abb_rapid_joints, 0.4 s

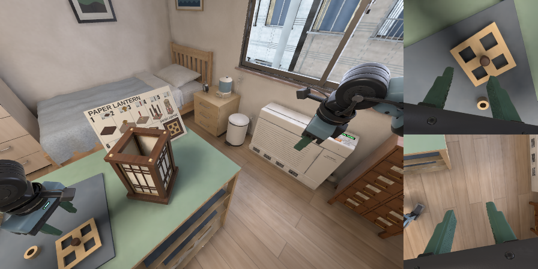R joints 129 64 -106 114 -91 81 4, 476 -328 284, 25 -1 -97, 69 -70 19, 44. L joints 122 87 -121 131 80 -77 129, 315 396 135, 1 0 -100, -100 9 -1, 48. Torso joints 479. Base. Camera 146 -2 608, 75 -2 -66, -2 -100 0
T_ROB_R: MoveAbsJ [128.9,63.6,-105.6,113.5,-90.6,81.0,4.2], vmax, fine, tool0;
T_ROB_R: g_MoveTo 43.9;
T_ROB_L: MoveAbsJ [121.8,87.2,-121.4,130.6,79.5,-77.1,128.9], vmax, fine, tool0;
T_ROB_L: g_MoveTo 48.5;
Set_torso [478.6];
Set_base [0.0,0.0,0.0];

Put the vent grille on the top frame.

T_ROB_L: MoveAbsJ [114.8,89.8,-125.2,130.9,71.4,-69.8,129.6], vmax, fine, tool0;
Set_base [0.0,0.1,0.0];
